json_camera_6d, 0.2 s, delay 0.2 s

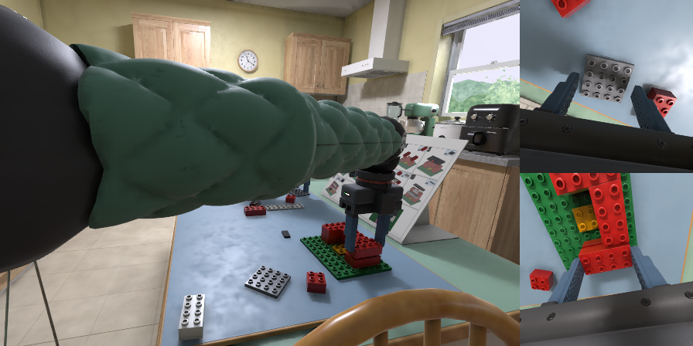R 215 141 515, -3 97 22, 95 -4 30, 63. L 154 53 995, -3 97 22, -53 -21 82, 72. Camera 309, 3 -97 -22
{"right": {"position": [0.215, 0.141, 0.515], "rotation": [-0.300, -0.221, 0.928, 0.953, -0.037, 0.300], "gripper": 0.063}, "left": {"position": [0.154, 0.053, 0.995], "rotation": [-0.849, 0.091, -0.521, -0.528, -0.207, 0.824], "gripper": 0.072}}

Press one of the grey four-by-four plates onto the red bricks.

{"right": {"position": [0.214, 0.143, 0.517], "rotation": [-0.304, -0.221, 0.927, 0.952, -0.037, 0.303], "gripper": 0.053}, "left": {"position": [0.155, 0.064, 0.997], "rotation": [-0.849, 0.089, -0.521, -0.527, -0.207, 0.824], "gripper": 0.032}}
